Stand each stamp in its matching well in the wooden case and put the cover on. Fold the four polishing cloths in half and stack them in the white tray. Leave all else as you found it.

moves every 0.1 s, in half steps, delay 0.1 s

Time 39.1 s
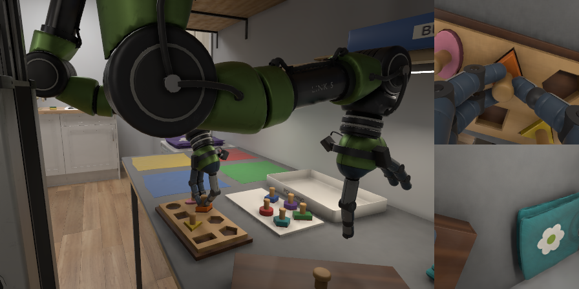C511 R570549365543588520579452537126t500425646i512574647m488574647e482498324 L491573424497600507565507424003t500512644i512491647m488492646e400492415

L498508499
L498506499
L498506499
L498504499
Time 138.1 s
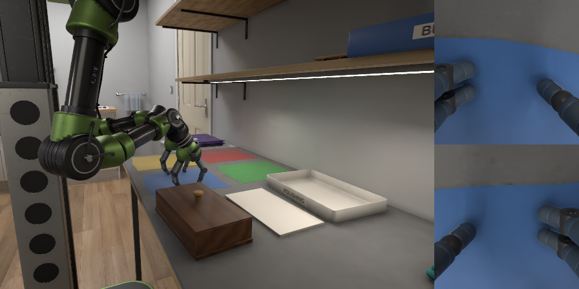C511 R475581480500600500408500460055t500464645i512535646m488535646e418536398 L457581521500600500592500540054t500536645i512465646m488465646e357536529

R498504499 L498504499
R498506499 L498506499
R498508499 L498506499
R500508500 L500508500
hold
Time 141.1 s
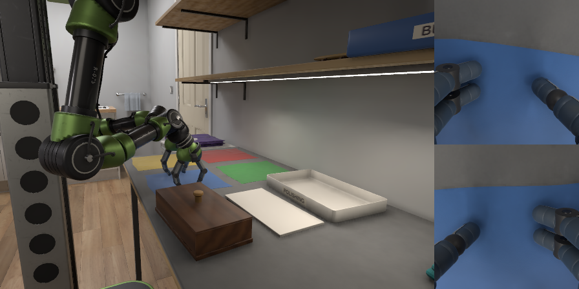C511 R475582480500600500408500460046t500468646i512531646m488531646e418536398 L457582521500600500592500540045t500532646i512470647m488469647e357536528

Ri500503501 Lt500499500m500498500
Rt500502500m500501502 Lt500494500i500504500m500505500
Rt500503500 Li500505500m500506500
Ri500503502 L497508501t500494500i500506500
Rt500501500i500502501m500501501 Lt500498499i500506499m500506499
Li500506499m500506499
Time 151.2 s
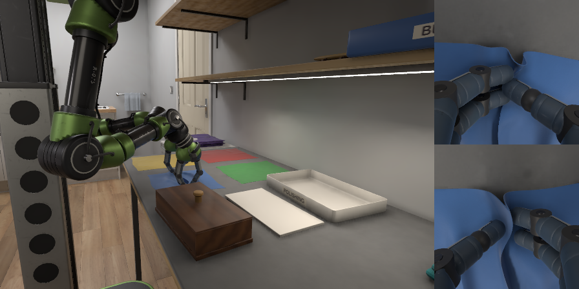C511 R475581480500600500408500460003t500491646i512510647m488513648e418536398 L457582521500600500592500540000t500505640i512497643m488497644e356536529

Rt500502499i500494500
Ri500494500
Ri500493499
R501502498t500509496i500493496m500493497
Rt500518491i500487493m500487495
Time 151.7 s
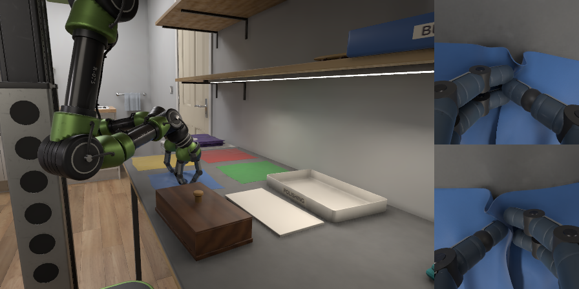C511 R475581480500600500408500460000t500492646i512506648m488512647e418536398 L457582521500600500592500540000t500505640i512497643m488497644e356536529

Rt500526485i500481489m500481491
R500504500m500484493
hold
Ri500481490
hold
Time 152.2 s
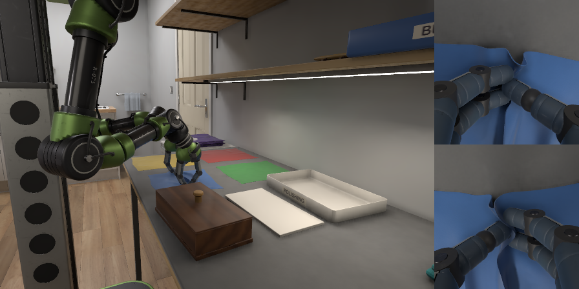C511 R475582480500600500408500460000t500496645i512506647m488507645e418536398 L457582521500600500592500540000t500505640i512497643m488497644e356536529

hold
R500498500 L500504500
R500494500 L500500500
R500488500 L500492500
R500482500 L500484500
R500476500 L500476500m500512494
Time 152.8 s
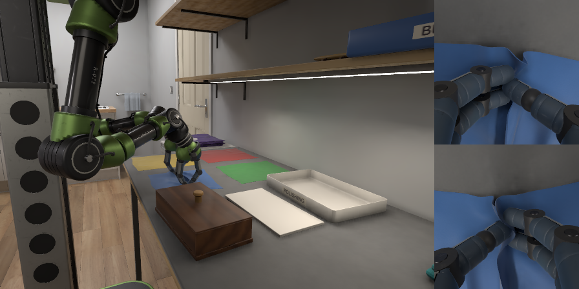C511 R475580480500600499408500460000t500496645i512506647m488507645e418536398 L457582521500600500592500540000t500505640i512499643m488498643e357536529

R500472500 L498470499t500488494m500512494
R500470500 L498468499t500489495i500510496m500511495
R500470500 L498468499
R500468500 L500468500i500510495
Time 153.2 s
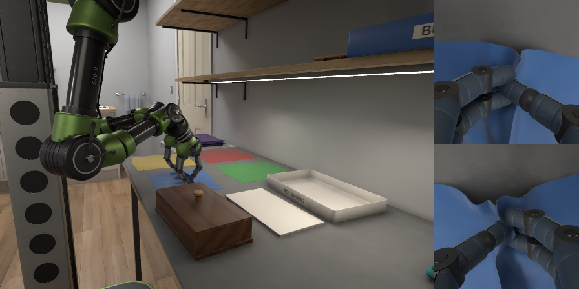C511 R475576480500600500408500460000t500496645i512506647m488507645e418536399 L457577521500600500592500540000t500503640i512499643m488499643e357536529

R498470499 L500468500t500488494i500511494m500512494
R498472499 L500470500
R498478499 L498476499
R500484500 L498482499m500513494
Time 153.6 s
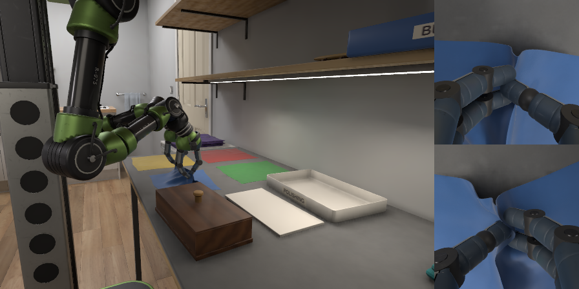C511 R475571480500600500408500460000t500496645i512506647m488507645e419536400 L457572521500600500592500540000t500503640i512499643m488500644e358536528

R500488500 L500488500
hold
L500496500i500512494
hold
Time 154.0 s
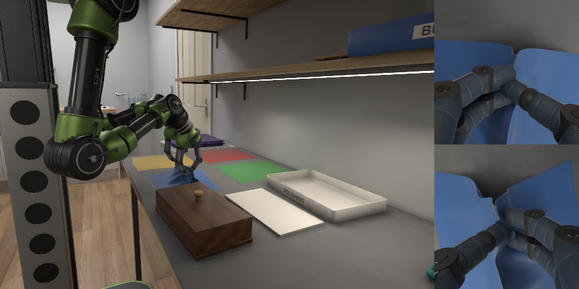C511 R475570480500600500408500460000t500496645i512506647m488507645e419536400 L457570521500600500592500540000t500503640i512500643m488500644e359537528

Lt500487493
hold
Lm500513493
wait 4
Lt500490495i500508496m500509495
Lt500504501i500494501m500495500
Lt500520504i500478503m500479502
Lt500521504i500480502m500473502
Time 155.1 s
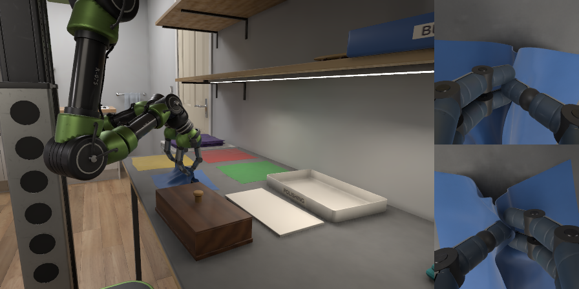C511 R475570480500600500408500460000t500496645i512506647m488507645e419536400 L457570521500600500592500540000t500508642i512494645m488495645e359537528

Lt500521504i500478502m500478502
Lm500486501
Lt500506501
R499500502
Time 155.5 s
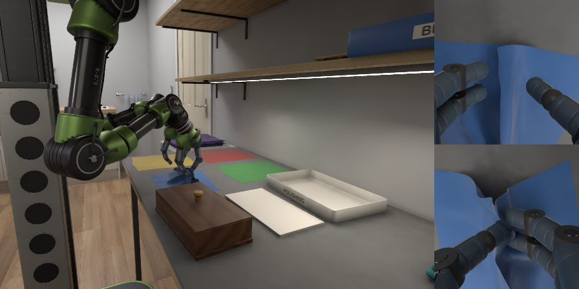C511 R475570480500600500408500460000t500496645i512506647m488507645e419536400 L457570521500600500592500540038t500528646i512473647m488473647e359537528

Lm500499500
hold
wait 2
L499504497
L500510496
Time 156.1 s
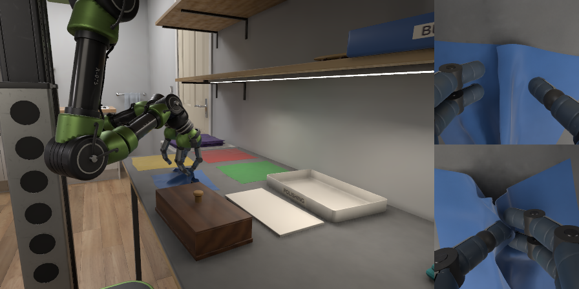C511 R475570480500600500408500460000t500496645i512506647m488507645e419537401 L457570521500600500592500540039t500529646i512472647m488472647e359537528

L503520493
L505526489
L505534487
L505538489
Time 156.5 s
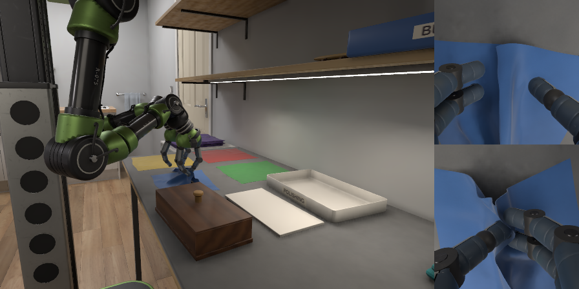C511 R475570480500600500408500460000t500496645i512506647m488507645e419537401 L458573520500600500592500540039t500529646i512472647m488472647e359537529

L503538493
L500532496
L498524499
L498516499
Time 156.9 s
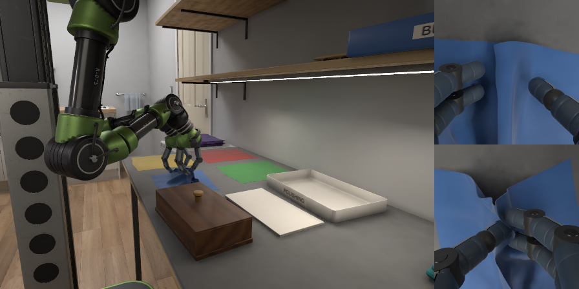C511 R475570480500600500408500460000t500496645i512506647m488507645e419537401 L458579519500600500592500540039t500529646i512472647m488472647e359537529

L500510500
hold
hold
hold
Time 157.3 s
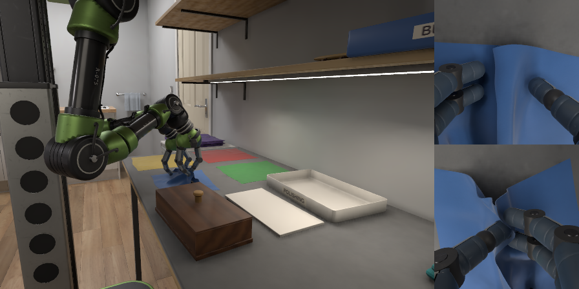C511 R475570480500600500408500460000t500496645i512506647m488507645e419537401 L458581519500600500592500540039t500529646i512472647m488472647e359536529

Lt500495500i500505500m500505500
hold
Lt500495500i500505500m500505500
Lt500495500i500505500m500505500
Lt500495500i500505500m500505500
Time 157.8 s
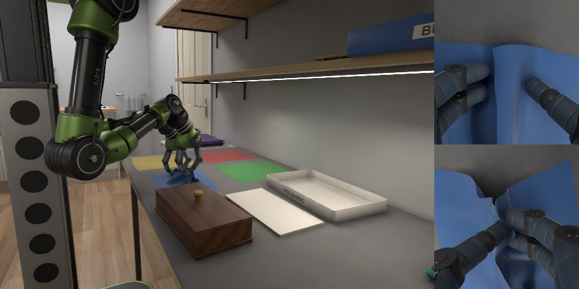C511 R475570480500600500408500460000t500496645i512506647m488507645e419537401 L458581519500600500592500540030t500524646i512477647m488477647e359536529

Lt500495500i500505500m500505500
Lt500495500i500505500m500505500
Lt500495500i500505500m500505500
Lt500495500i500505500m500505500
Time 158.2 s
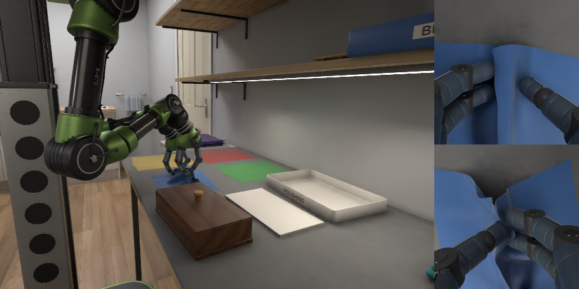C511 R475570480500600500408500460000t500496645i512506647m488507645e419537401 L458581519500600500592500540018t500518646i512483647m488482647e359536529

Lt500495500i500505500m500505500
Lt500495500i500505500m500505500
Lt500495500i500505500m500505500
Lt500495500i500505500m500505500
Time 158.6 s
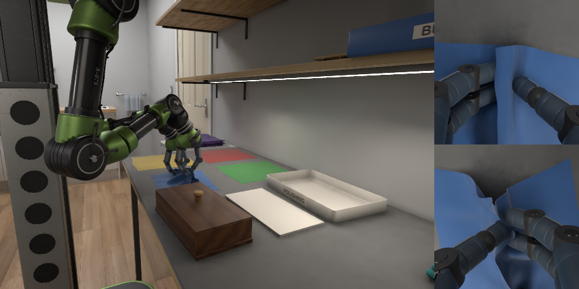C511 R475570480500600500408500460000t500496645i512506647m488507645e419537401 L458581519500600500592500540007t500512646i512488647m488488647e359536529

Lt500495500i500505500m500505500
Lt500494500i500505500m500505500
Lt500494500i500505500m500506500
Lt500493499i500506499m500506499
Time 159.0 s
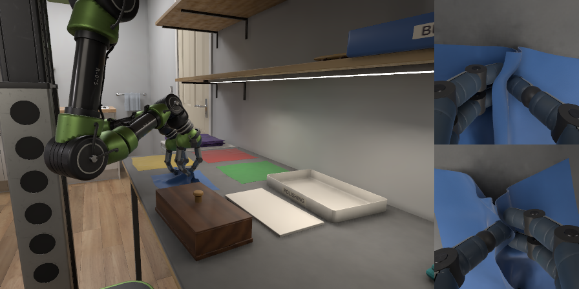C511 R475570480500600500408500460000t500496645i512506647m488507645e419537401 L458581519500600500592500540000t500508646i512492647m488492647e359536529

Lt500498499i500507499m500507499
Lt500491496i500507497m500507497
Lt500482491i500513494m500514494
Lt500473485i500519490m500520489
Lt500472483i500520489m500522488
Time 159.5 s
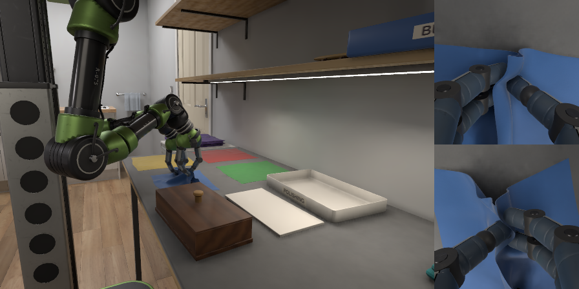C511 R475570480500600500408500460000t500496645i512506647m488507645e419537401 L458581519500600500592500540000t500507647i512495647m488494648e359536529

hold
Li500520489
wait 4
R499492497 L498492499
R499484497502500496500 L500482500501500498500
R501470498502500494500 L499466502502500494500
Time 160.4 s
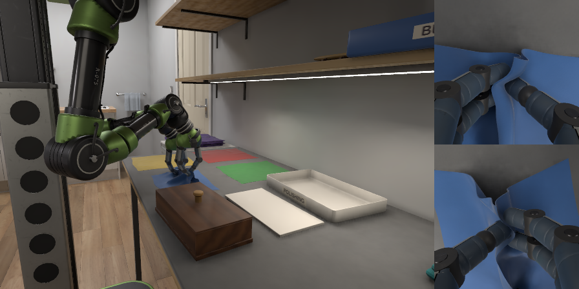C511 R475569480500600500408500460000t500496645i512506647m488507645e419537400 L458580519500600500592500540000t500506646i512495647m488494648e359536529

R500460500504502491500 L499452502503500493500
R500450500504502491500 L499440502504502491500
R500444500505502489500 L499432502504502491500
R502440501505502489500 L501430503504502491500
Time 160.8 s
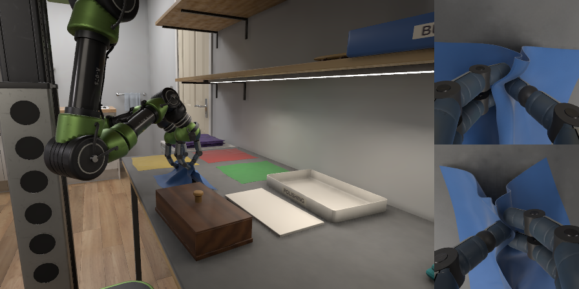C511 R475562480505600502408506461000t500496645i512506647m488507645e420536400 L459571520505600502592495539000t500506646i512495647m488494647e358536530

R504440502505502487500 L501428503504500491500
R507442503505502487500 L501428503504500491500
R513444505505500487500 L501428503504500491500
R522450509505500487500 L505430504504502491500
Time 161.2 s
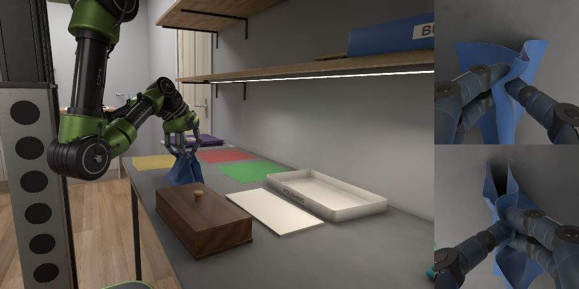C511 R476553481512599505408513462000t500496645i512506647m488507645e421537400 L459561520509599503592490539000t500506646i512495647m488494647e359536530

R531456515506500485500 L510432507505502489500
R540466519506502485500 L521436511505502487500
R544474523507502483500 L530444517507500488500
R548482525506500485500 L543456522508500486500
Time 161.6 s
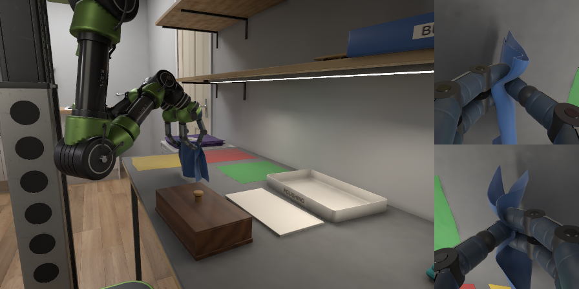C511 R483546484521598508410522463000t500496645i512506647m488507645e423538405 L462549522517598506591482537000t500506646i512495647m488494647e363538529

R550486526506500485500 L550466526507500483500
R551488524505500487500 L557476531507500483500
R550488526505500487500 L558482531507500483500
R550488526505500487500 L558486531507500483500
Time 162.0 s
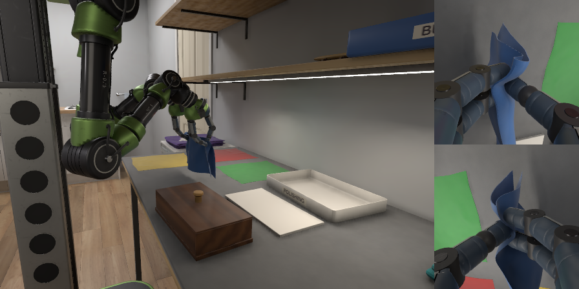C511 R491544488528595512412530464000t500496645i512506647m488507645e424539410 L471544527525596510589473537000t500506646i512495647m488494647e368539527

R550488526506500485500 L559486529507500483500
R550488526506500485500 L559486529507500483500
R550488526506500485500 L561486530507500483500
R550488526505500487500 L558486531507500483500
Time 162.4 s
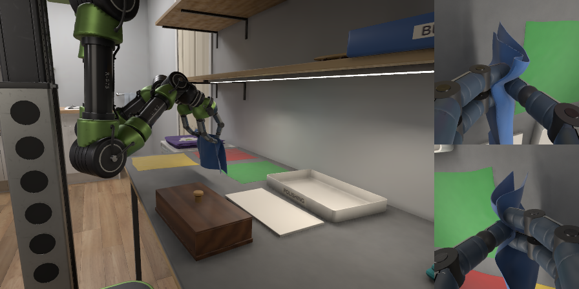C511 R499542492534593514414537465000t500496645i512506647m488507645e426540414 L480542531532594513587465536000t500505646i512495647m488494647e372539525

R548488525505500487500 L558486531506500485500
R543488522505500487500 L552488526506500485500
R535490519505500489500 L544488523505500487500
R527492514504500491500 L532492516504500491500
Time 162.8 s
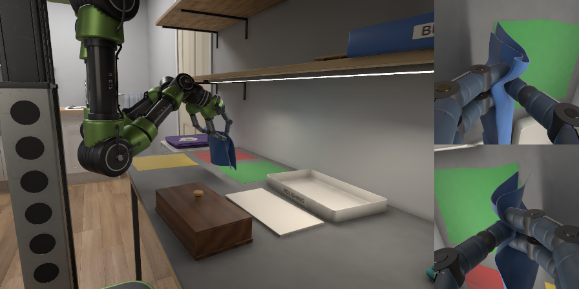C511 R508540497541590517417544466000t500496645i512506647m488507645e428540419 L491540537541590517583456534000t500505646i512495647m488494647e378540524

R518494510 L521492511503500493500
R509496504
R504498502 L504498502
hold
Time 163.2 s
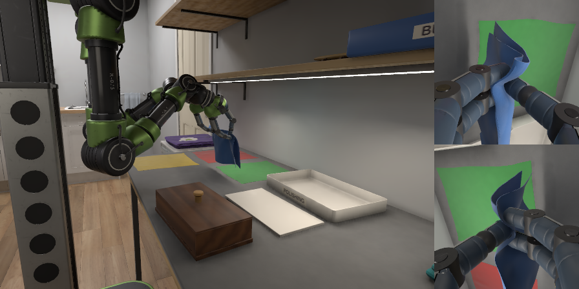C511 R510539498543589518418547466000t500496645i512506647m488507645e429540420 L494540538543588518582453534000t500505646i512495647m488494647e380540524

hold
hold
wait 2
B500497500
B500489500
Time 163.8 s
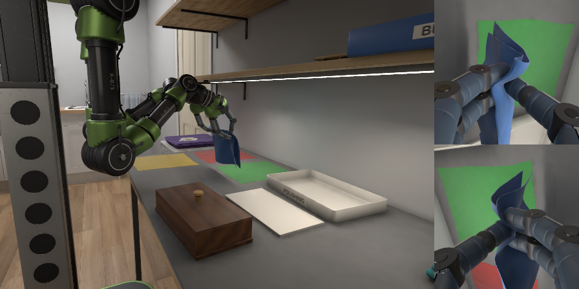C511 R511539498543588518418547466000t500496645i512506647m488507645e429540420 L494540538543588518582453534000t500505646i512495647m488494647e380540524

B500478500
B500467500
B500456500
B501447500
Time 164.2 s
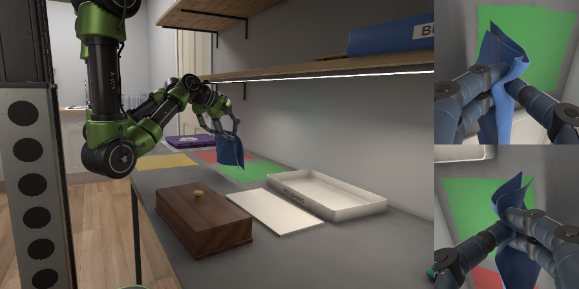C511 R516539487543588518418547466000t500496645i512506647m488507645e434540409 L499540527543588518582453534000t500505646i512495647m488494647e385540513

B501440500
B501435500
B500431500
B501430500
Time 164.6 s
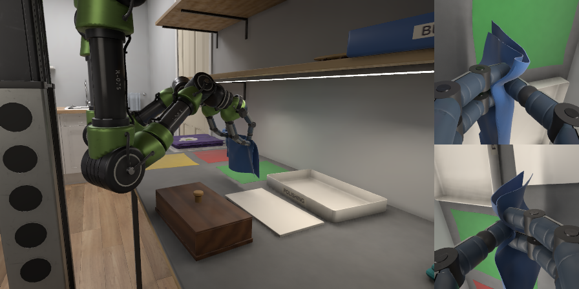C511 R527539463543588518418547466000t500496645i512506647m488507645e446540385 L511540504543588518582453534000t500505646i512495647m488494647e397540489

B501430500
B501432500
B500436500
B500442500
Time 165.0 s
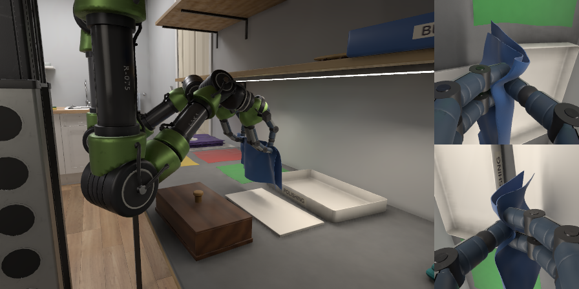C511 R540540438543589518418547466000t500496645i512506647m488507645e458540360 L523540478543588518582453533000t500505646i512495647m488494647e409540464

B500450500
B501459500
B501469500
B500480500
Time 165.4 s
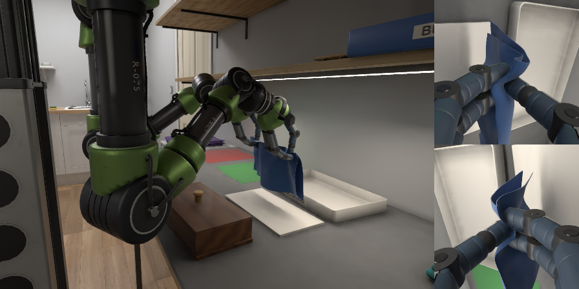C511 R547539422543588518418547467000t500496645i512506647m488507645e466540344 L531539462543588518582453533000t500505646i512495647m488494647e416540448

hold
hold
L494498504
hold
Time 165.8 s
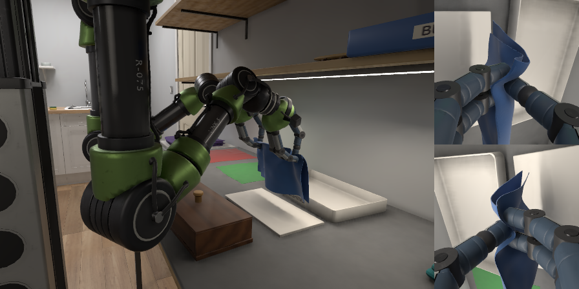C511 R548539420543588518418547466000t500496645i512506647m488507645e467540342 L531540460543588518582453534000t500505646i512495647m488494647e417540446

hold
hold
hold
hold
